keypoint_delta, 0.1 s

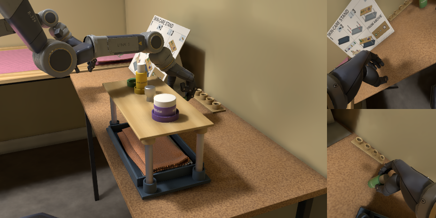R 58 441 1072, 0 100 0, 93 0 36, 31, tips 16 24 124, 24 68 125, 6 70 125, -10 40 63, -21 39 57. L -329 409 1304, 0 100 0, -93 0 -36, 34, tips 15 -22 125, 21 -71 125, 4 -72 125, -13 -72 122, -28 -74 109. Base. Camera 521, 0 41 91, 100 1 0

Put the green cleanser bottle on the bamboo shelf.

R497470498514500506486500495t500510498i499495499m500493498r500500498l500500498 L500500500504500501496500498t500500500i500500501m500499501l500500500 B500500500
